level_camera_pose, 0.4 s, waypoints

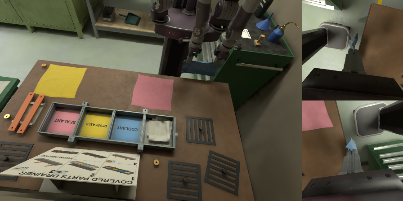R 302 686 744, 0 100 -1, 9 1 100, 3. L 480 687 733, 0 100 1, -9 1 -100, 2. Base. Camera 812, 7 85 53, 100 -8 0
R576671436500600499509501600003 L620672433500600501491501400002 B500500500

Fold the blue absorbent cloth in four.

R576679436501600500509500600004 L620680433500600501491501400001
